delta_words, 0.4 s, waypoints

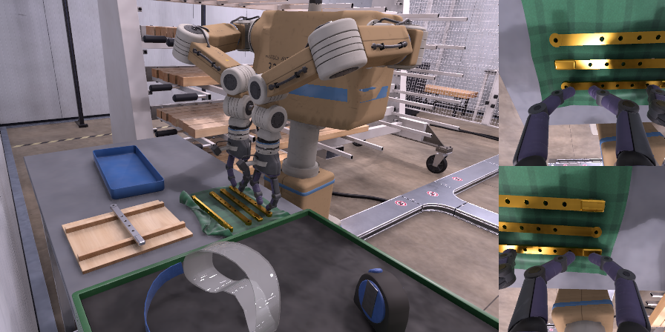R -15 432 920, 2 100 1, -58 0 82, 20, tips 0 -19 146, 0 18 146. L 60 432 812, 1 100 1, -58 0 81, 20, tips 0 18 146, 0 -18 146. Base. Camera 459, 2 37 93, 100 -5 0

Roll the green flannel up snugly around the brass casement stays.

R right 19 up 10 away 14 tipaway 1 tipright 2 open 7t500496500i500504500 L right 27 up 10 away 1 tipaway 1 cw 1 tipright 2 open 9t500505500i500496500 B500500500
